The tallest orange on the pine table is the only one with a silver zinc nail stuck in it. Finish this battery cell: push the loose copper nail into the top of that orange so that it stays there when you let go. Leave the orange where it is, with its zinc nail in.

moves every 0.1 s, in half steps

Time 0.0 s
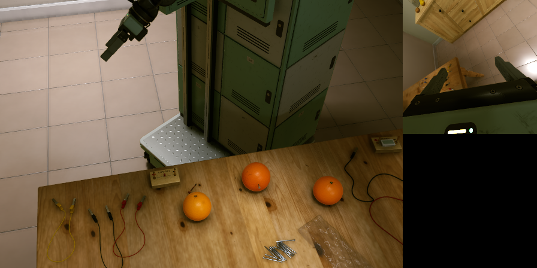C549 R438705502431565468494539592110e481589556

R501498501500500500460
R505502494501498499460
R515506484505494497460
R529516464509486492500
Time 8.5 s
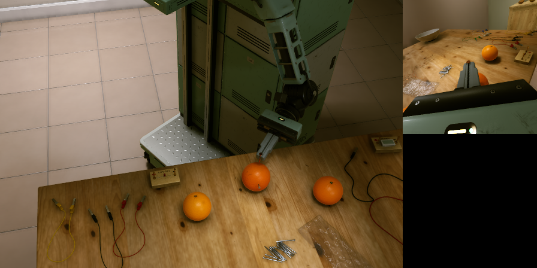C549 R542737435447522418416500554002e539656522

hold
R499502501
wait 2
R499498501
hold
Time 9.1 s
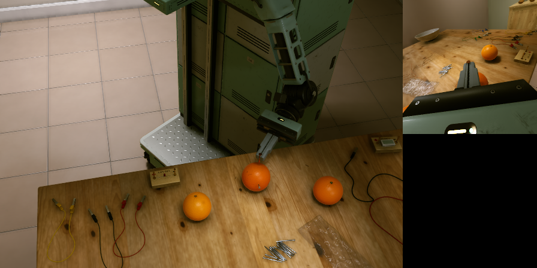C549 R542737436447522418416499554002e539656522

hold
R500504500
R499512499
R499518499499500499500
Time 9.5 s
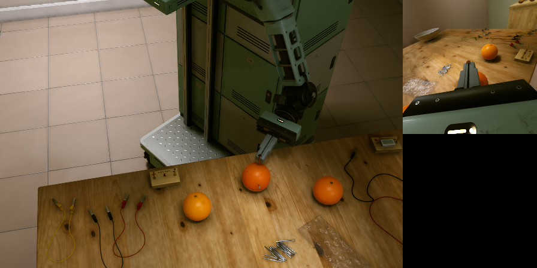C549 R542739435447522418416499554002e539657522

R497518500
R499518501
R501518501
R501516501
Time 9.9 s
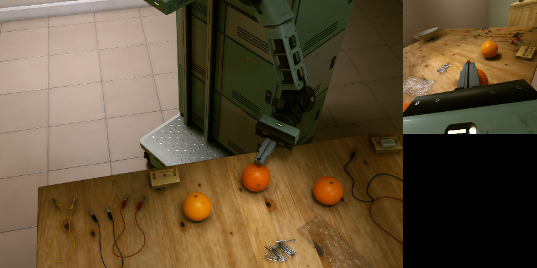C549 R542742435447522418416500554002e540660521

R501514501500500500514
hold
hold
hold
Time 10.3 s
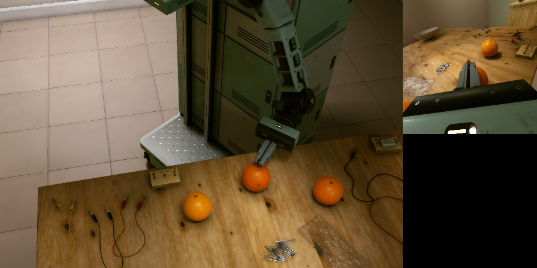C549 R542744435447521418416500554016e540662521

hold
hold
hold
R499488501
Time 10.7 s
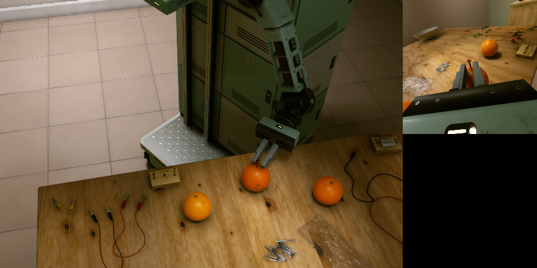C549 R542744435447522418416500554016e540662521

R499472501e493480496
R500460500
R500458500
R500470500
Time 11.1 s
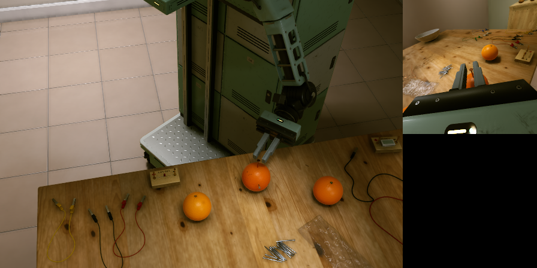C549 R542737435447522418416500554016e539657521

R499484501
hold
R501498501500500500485
hold
hold
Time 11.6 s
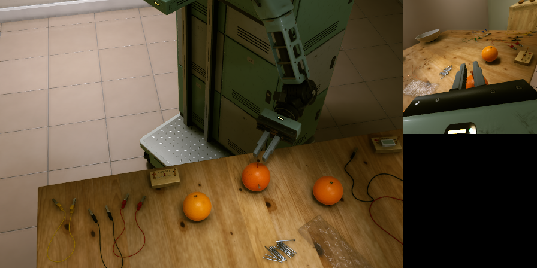C549 R542736435447522418416500554016e538655522

R499500501
hold
R499502501
R501508501
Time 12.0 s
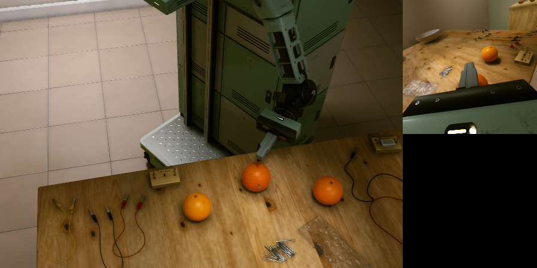C549 R542736435447522418416500554000e538655521

R501514501
R500518500
R499518501
R500516503
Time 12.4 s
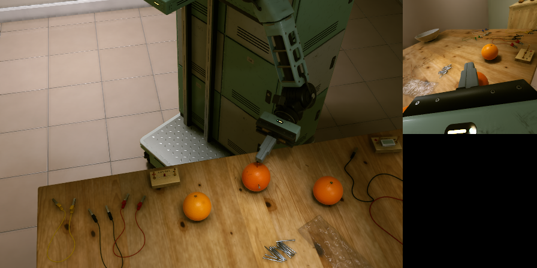C549 R542739435447521418416500554000e539658521

R500510503
hold
hold
R502492504
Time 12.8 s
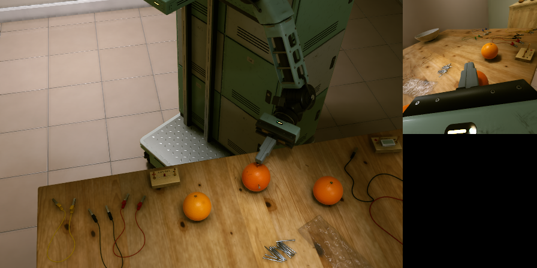C549 R542740435447521418416500554000e539659521

R505478510501500501540
R517458526500500500540
R528448544500500500540
R539450559500500500540e507450525
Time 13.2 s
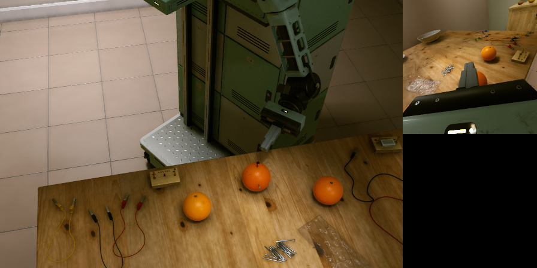C549 R546732441447522418416500554006e540652524

R539460561500500500540e504462520
R533472553500500500540e499474510
R522482536500502500530e500486506
R509492516
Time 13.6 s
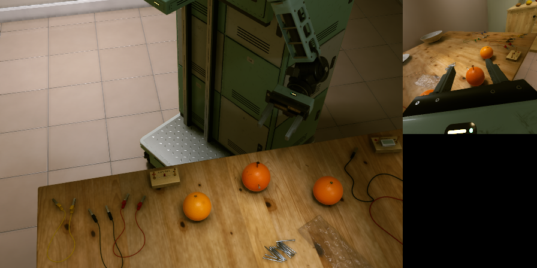C549 R551727450447522418416500555070e541646527

R505498507
hold
hold
hold
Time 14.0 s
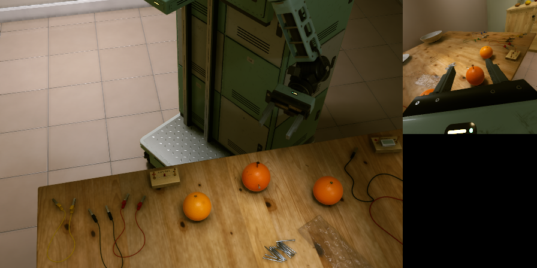C549 R552727450447522418416500555070e541646527

hold
R500498500
hold
hold
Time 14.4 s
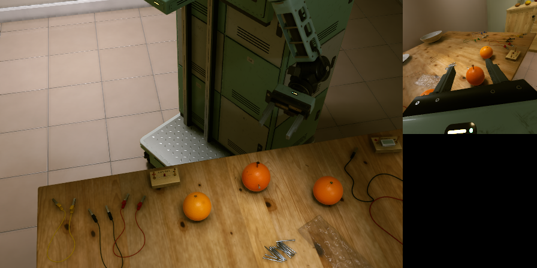C549 R552727450446522418416500555070e541646527

R500498500
done
